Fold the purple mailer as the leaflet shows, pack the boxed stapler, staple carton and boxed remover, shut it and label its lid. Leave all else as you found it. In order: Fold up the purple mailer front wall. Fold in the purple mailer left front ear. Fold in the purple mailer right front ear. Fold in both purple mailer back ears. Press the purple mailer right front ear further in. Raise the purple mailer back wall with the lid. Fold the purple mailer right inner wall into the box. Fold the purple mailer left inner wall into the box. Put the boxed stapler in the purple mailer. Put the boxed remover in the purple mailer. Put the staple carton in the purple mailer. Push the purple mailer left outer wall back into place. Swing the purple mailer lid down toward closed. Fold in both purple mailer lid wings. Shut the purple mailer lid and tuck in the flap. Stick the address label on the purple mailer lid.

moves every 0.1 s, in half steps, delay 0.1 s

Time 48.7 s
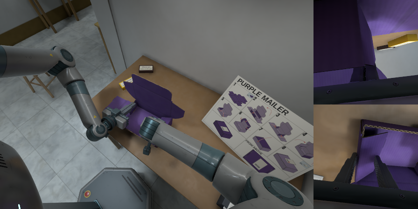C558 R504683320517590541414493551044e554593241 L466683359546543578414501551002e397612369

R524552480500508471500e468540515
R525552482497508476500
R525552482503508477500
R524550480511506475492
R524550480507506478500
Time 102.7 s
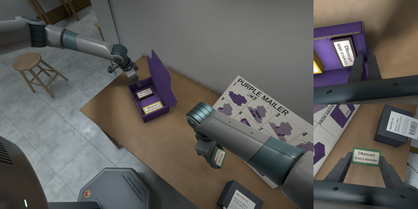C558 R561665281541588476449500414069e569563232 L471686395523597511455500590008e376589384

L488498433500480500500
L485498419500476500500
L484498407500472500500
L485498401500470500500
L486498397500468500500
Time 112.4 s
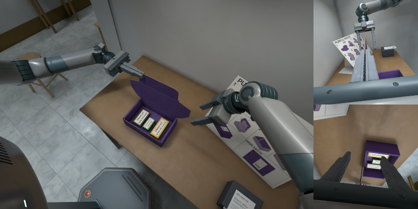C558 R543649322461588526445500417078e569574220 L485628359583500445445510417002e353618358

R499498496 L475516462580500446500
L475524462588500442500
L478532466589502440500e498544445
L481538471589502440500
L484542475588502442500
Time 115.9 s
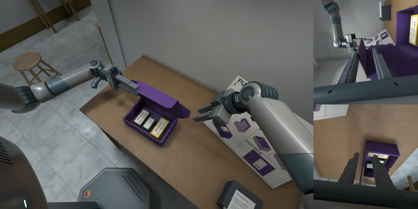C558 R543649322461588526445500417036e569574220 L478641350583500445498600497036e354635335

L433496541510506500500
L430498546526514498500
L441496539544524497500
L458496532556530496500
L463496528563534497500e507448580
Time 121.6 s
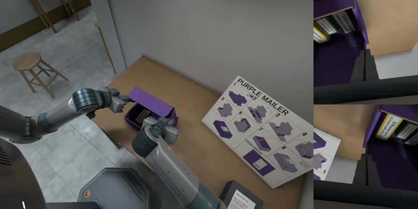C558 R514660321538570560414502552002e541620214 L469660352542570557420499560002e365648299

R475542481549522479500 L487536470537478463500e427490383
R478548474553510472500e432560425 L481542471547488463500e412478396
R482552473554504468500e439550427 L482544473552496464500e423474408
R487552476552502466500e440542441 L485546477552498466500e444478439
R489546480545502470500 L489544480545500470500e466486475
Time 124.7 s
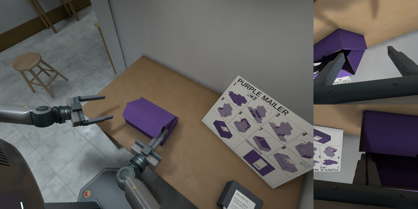C558 R509672316557520580419496559002e523636199 L439664350578551536466487593112e305606325

L553450525494546528500e555414689
L559454510496542528500e568434655
L562458495495542526500e574454625
L564462484495542526500e579474601
L568466475493544526500e587498581
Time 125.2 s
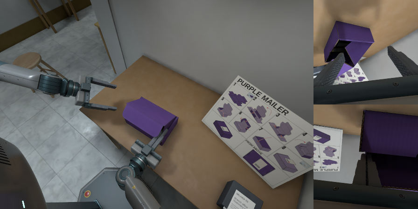C558 R509672316557520580419496558002e523636199 L451656352575565513495486599112e318593356

L578466463492548530500e607528567
L587468446491554533500e633558555
L589472428491562535500e661568551
L585482412492564537500
L573498404491562535500
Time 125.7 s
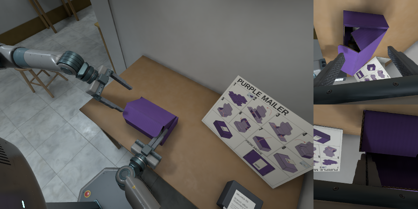C558 R509672316557520580419496558002e523636199 L467652342558580485533494594112e345603368

L559516405492556530500
L550536420494538522500
L546548439
L533540462
L518522480500502502500
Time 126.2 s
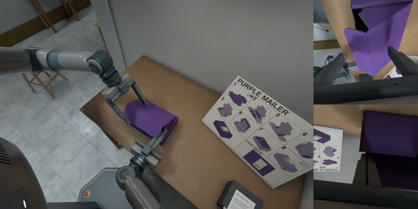C558 R509672316557520580419496558002e523636199 L478658328540586469556504583112e370612369

hold
hold
hold
R499500496500500502528 L505500505500500500492
R496500491 L508500510
R477498460 L509500512500500500492
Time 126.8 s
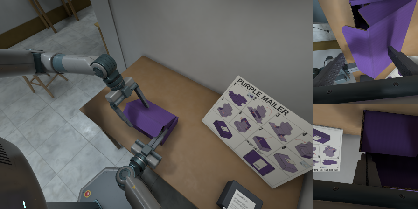C558 R509673316557520580419496558025e523636198 L479659327539587469556504583104e372613369

R455496424e483506450 L506500509502500498500
R444492393e480504429 L505502505503500497492
R446484385502502502500e483500422 L503504503507500494500
R457468405514506519500e485498430 L503508503511500494492
R466452436527512539500e484498446 L503510503511500494500
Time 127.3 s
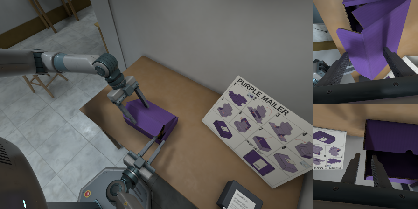C558 R501671299556521580419495559030e520636185 L481660330541586471556501583081e371613368

R474438473537516555500e483504469 L503512505513500493492
R480432500542518562500e479508488 L505514505512500491500
R481430518543518564500e476512503 L505512505512500491492
R484432528542518562500e476514511 L503512505510500492500
R488450521530512545500 L503510505511500494492
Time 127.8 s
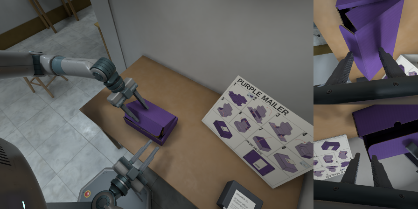C558 R496659296557523579437450560030e515638182 L482662331546586478556491582065e369614367

R493470516520508528500 L503510505511500494500
R499484525524510534500 L503510505511500494492
R501486541536514552500e480514521 L503510505513500493500
R502486555545518568500e473518528 L500518502518500488497
R501484561551520577500e470518531 L500524498523498485500
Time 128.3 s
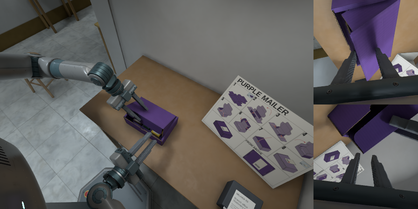C558 R495653302556524579462422550030e511640185 L482664332550585485556481581048e367616365

R501484561552522579500e466518530 L496530493523498485500
R503488563551520577500e449522521 L494530491521500485500
R519516570537514555500e433526511 L494528489516500488500
R532548573e424528506 L494526491511500494500
R530558553e433522500 L494520493505500497500
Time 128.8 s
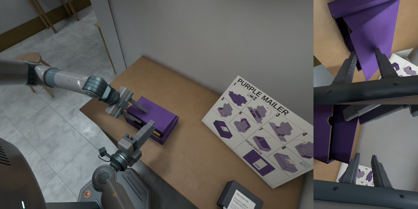C558 R496653316555526580511403523030e500645189 L482669331559581497552464577048e361621358

R519556529e447514493
R508546508e461508488 L497506497
R502538500e469506488
R499526496500500500500
hold
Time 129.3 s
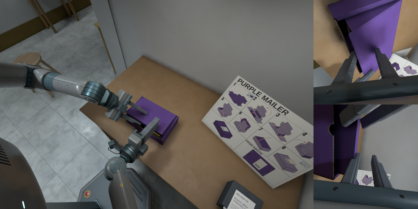C558 R500663321554525580514403521029e492647188 L481672330560580499552462576048e360622357

hold
hold
R499504496
hold
hold
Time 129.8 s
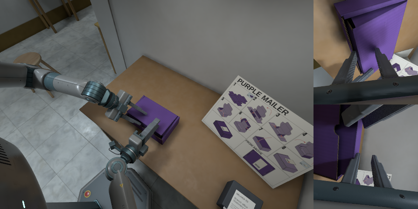C558 R500664322555525580514403520029e491647187 L481672330559580498552463577047e361622357

hold
hold
hold
R497512497498502500500e475504497 L489482498502500500519
R500524498500504500500e450508495 L479466498500500500500
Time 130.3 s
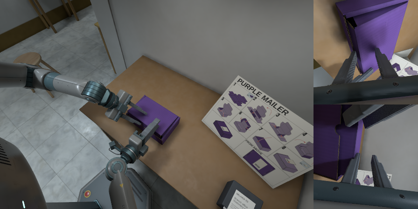C558 R500665322555525580514403521029e490647187 L481671330560580498552463577047e360621357

R500534498500508500500e429512495 L474452502498500502500
R500538500500508500500e428510497 L481448508495500505500
R500536500e445508502 L514456526486502511500
R502530498 L547466547477504517500
R502520498 L573478562470506521500
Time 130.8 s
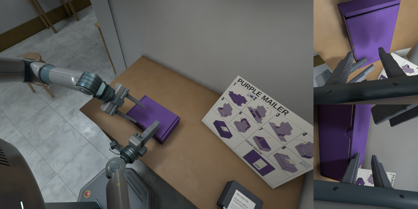C558 R500672322558525577515403520029e478649187 L482662335554584491555472579066e363616364

L584486568466506524500
L586492567464504524500
L581494564466504524500
L561494544477504515500
L534494523488502509500
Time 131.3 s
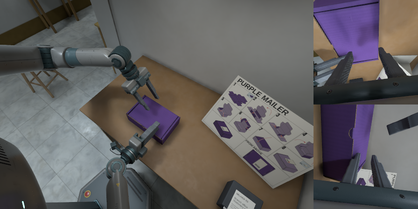C558 R500672322558525578515403520029e478649186 L498661348540587471560499580066e385609373

hold
hold
hold
hold
R507466492 L500500498500500500460
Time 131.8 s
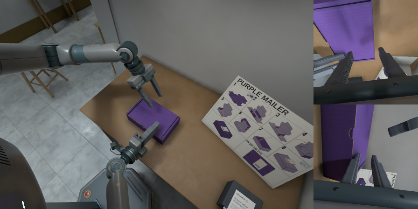C558 R500672322558525578515403519029e478649186 L498661349540587470560500580066e387608373

R517432482e520496488 L500500498500500500460
R546428455 L500498498500500500460
R570452425500502498500e525482425 L499496496500500500470
R587478401502502498500e494476397
R590492388503502497500e462470383
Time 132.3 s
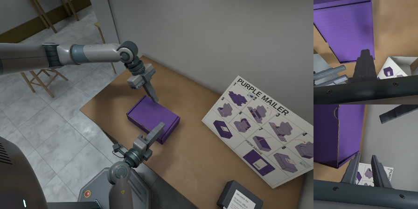C558 R511663310558525577515403520030e481647176 L498661349540587470560500580000e387608373

R587498381505502497500e444466381
R583502375e431462388
R579504372503502495500e419460399
R574506371503502495500e409460411
R572508370e400460428
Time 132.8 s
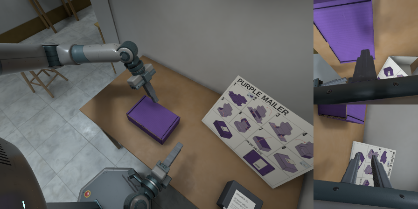C558 R528664285559523577514403518030e468639153 L498661349540587470560500580000e387608373

R569510366503504497500e399462442
R567510365503504497500e404464455
R565512365503504495500
R565512365503504495500
R563514366505504495500
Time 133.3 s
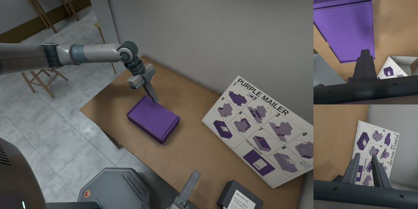C558 R540666261560520577512402516030e452631142 L498661349540587470560500580000e387608373

R563516366
R563520366503504497500
R563522368e488482482
R566526371e499490488
R573536386502502498500e521500495
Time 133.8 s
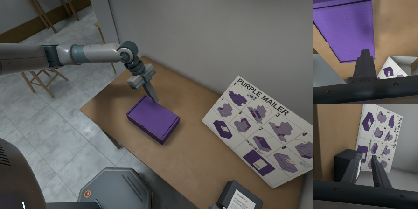C558 R553671234562518577511402514030e447626137 L498661349540587470560500580000e387608373

R578542407e539510502
R561532440e538512506
R534518468e523508503
Re509504502
hold
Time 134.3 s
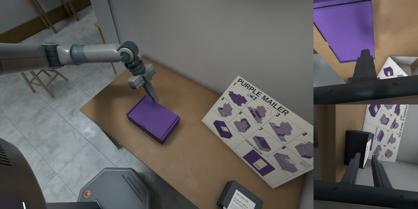C558 R564677222562517577510401513030e453628137 L499661348539587470560500580000e387608373

hold
hold
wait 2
R496500501
R496500501
hold
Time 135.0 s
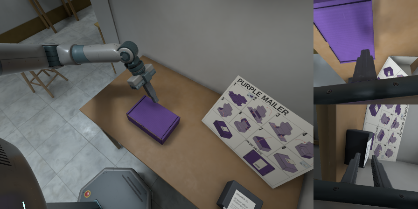C558 R564677222562517576510401513030e453628137 L498661348539587470560500580000e387608373

hold
hold
R509500512
R520502524
R530502534
R531502538
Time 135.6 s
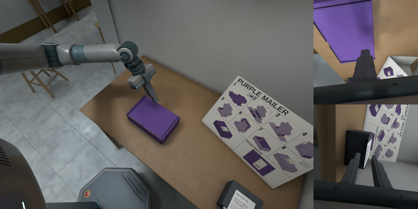C558 R566677225562517576510401513030e456630138 L498661348540587470560500580000e387608373

R522500528
hold
hold
hold
hold
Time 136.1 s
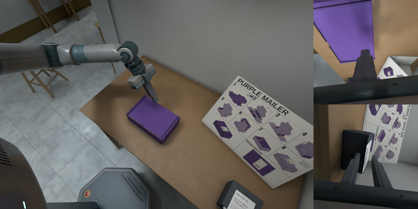C558 R569677229562517576510401513030e459631140 L498661348540587470560500580000e387608373

hold
R500498500500500502470
hold
hold
hold
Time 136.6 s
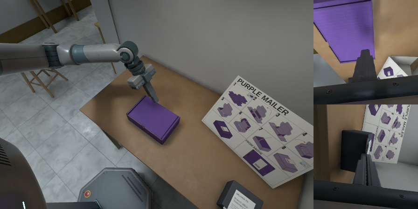C558 R569677229562516577511401513000e460631139 L498661348540587470560500580000e387608373

hold
R500500498497500503500
R500484498491500506500
R497460497486500511500
R493430497488500511500
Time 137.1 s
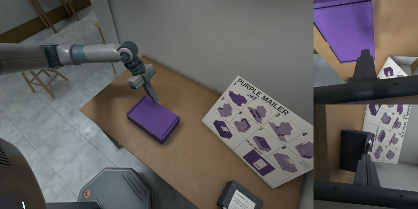C558 R569675229562521576513402516000e463627134 L498661349540587470560500580000e387608373

R486412501492500508500
R460422531495498503500 L498498498
R439442567
R422464595500498500500
R414478605
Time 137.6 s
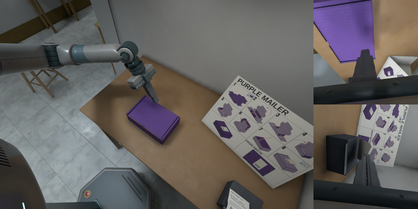C558 R562662237561526575516404521000e471617123 L498661348539587470560500580000e387608373

R413484609e498536537
R411488609500498500500e497542544
R411490609e495546552
R411494607e486552560
R411496607500496500500e482554567
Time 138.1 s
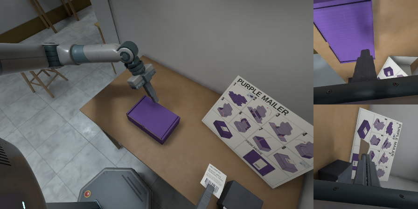C558 R542660262561526575516404521000e468626133 L498661348539587470560500580000e387608373

R411496609e475556575
R411498609e469556583
R411498609e462554588
R411498609e454550592
R411500609e447546597
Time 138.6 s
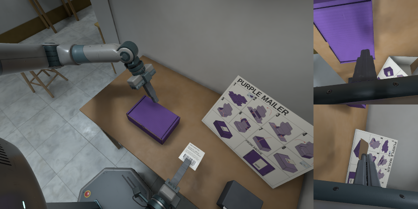C558 R525660284560526576516404521000e460637150 L498661349540587470560500580000e387608373

R411502609e442540599
R413502609500496500500
R411502609
R413504607e430520603
R411508607e427512606
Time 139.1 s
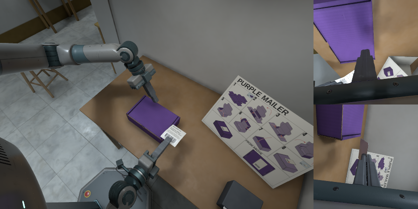C558 R509661304559526576516403521000e446644171 L498661349540587470560500580000e387608373

R413510607e427506606
R413516607e428500604
R419522599500498502500e456502591
R442518570e483504561
hold
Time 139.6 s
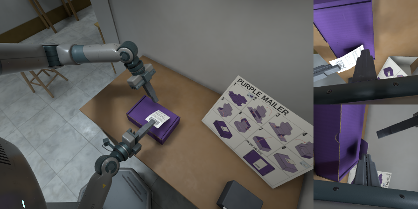C558 R492664325559526577516403521000e433645191 L498661349540587470560500580000e387608373

R488504511
hold
hold
hold
R500498498
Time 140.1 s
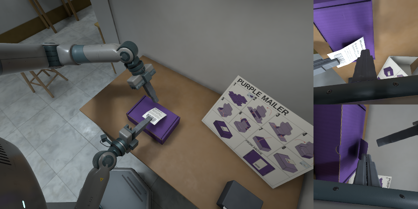C558 R491665327558526577516404521000e434645192 L498661349540587470560500580000e387608373

hold
R503498495
hold
hold
hold
hold
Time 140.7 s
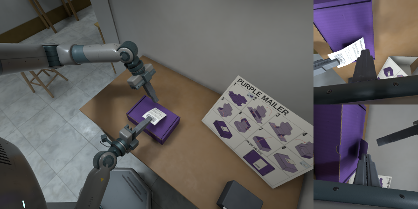C558 R491665327558527577516404521000e434645192 L498661349540587470560500580000e387608373

R500510498502500498500 L519508484
R497522497503500497500e502500500 L534520470
R497532497505500497500e502500500 L543538462
R497536497505500497500e500500502 L539550465502502500500
R497538497505502497500e501500504 L527558474
R495534497505502497500e505502505 L515558484
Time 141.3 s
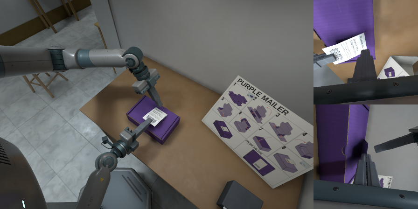C558 R491670327559523578514403519000e434645192 L505668344539587469561500579000e394613369

R497524497e507502505 L507550492
Re505502503 L501542496
L502526498
hold
L500508498500500500500
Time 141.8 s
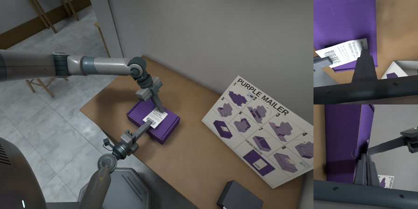C558 R491674327560521577513402516000e435645192 L506676342540587470561500579000e395615366

hold
hold
hold
R499498496500500500513
hold
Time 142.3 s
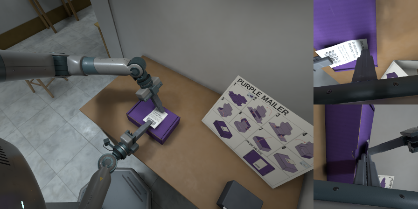C558 R491674327560521577513402517002e435645192 L506676342540586469561500579000e395616366

hold
hold
R491498486497500503500e497498488
R476494464491500506500e481490469
R462490447486500511500e467484454
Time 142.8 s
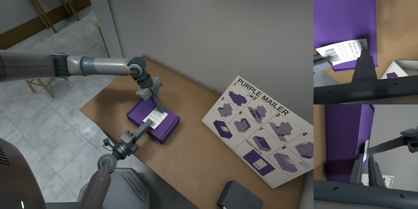C558 R489674325559523577514403518013e434645190 L506676342540586469561500579000e395616366

R451488437483500514500e469482443
R458502446484500512500e487488452
R474530467
R494550489
R508552507e492500518
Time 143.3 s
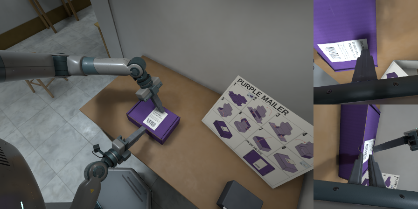C558 R482675316558534574520406527013e431642183 L506676342540586469561500579000e395616366

R511538512 L494508491
L485510477
L473510461
L462510449
L457510442
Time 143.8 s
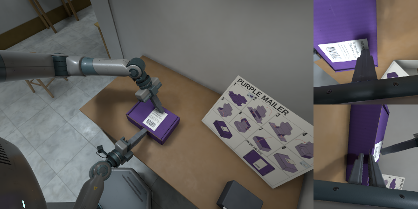C558 R484681318558534574520406527013e429642185 L504676340541586470561499579000e391617366

L456510440
R502500502 L459510443
L459510441
L459510443
L459510441
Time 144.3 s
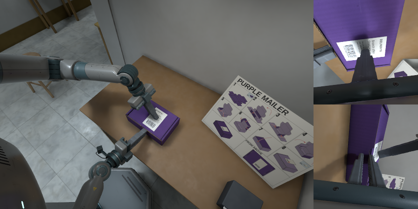C558 R484681317558534574520406527013e429642185 L497676331541586471561498580000e385619364

L464510448
hold
hold
hold
hold
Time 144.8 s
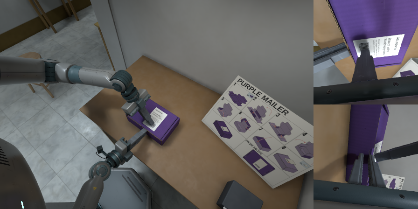C558 R484681318558534574520406527013e430642185 L492677325541586471561498580000e382620363

hold
R494486462500500502537 L490468494498502502540
R492472424e503484421 L482430502498502502540
R504452395e519480391 L465404526500500500535
R525440388e537480386 L440406544
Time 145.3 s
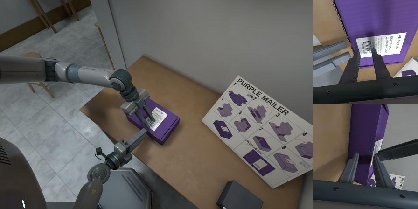C558 R483679311557534574521406527050e430641176 L491671325540586470561499579050e381617366

R549432395e553484394 L421424560
R560432409e562486407 L409444571
R550450438 L405460580
L401470581
R512488487 L399476583
